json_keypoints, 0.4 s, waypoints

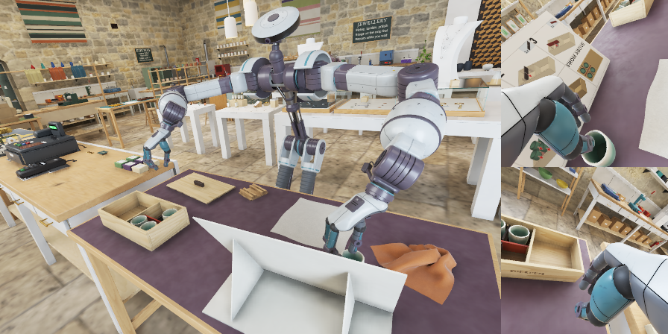R 752 -210 1015, 0 -1 -100, 94 -34 0, 24, tips 21 36 153, 29 80 154, 6 80 154. L 706 658 931, 0 0 -100, -86 51 0, 26, tips 21 -35 153, 30 -81 155, 6 -81 155. Base. Camera 1232 878 1421, -64 -66 -39, -68 73 -11
{"right": {"points": [751.7, -209.5, 1134.5, 731.2, -202.7, 1014.5, 772.8, -217.6, 1014.6], "thumb": [21.3, 35.5, 153.0], "index": [29.4, 79.9, 154.3], "middle": [5.6, 80.3, 154.1]}, "left": {"points": [705.0, 657.5, 1051.0, 685.7, 669.5, 930.9, 725.4, 645.8, 931.0], "thumb": [20.9, -34.7, 153.1], "index": [30.3, -81.3, 154.9], "middle": [5.7, -81.4, 154.7]}, "base": [0.0, 0.0, 0.000]}

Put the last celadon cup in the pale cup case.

{"right": {"points": [752.0, -209.6, 1134.2, 731.5, -202.9, 1014.1, 773.0, -217.8, 1014.3], "thumb": [21.3, 35.6, 153.0], "index": [29.4, 79.7, 154.3], "middle": [5.7, 79.7, 154.2]}, "left": {"points": [704.2, 654.8, 1027.1, 685.4, 667.8, 907.1, 725.0, 643.9, 907.2], "thumb": [21.1, -34.7, 153.1], "index": [30.3, -81.4, 154.9], "middle": [5.7, -80.6, 154.7]}, "base": [0.2, 0.0, 0.000]}
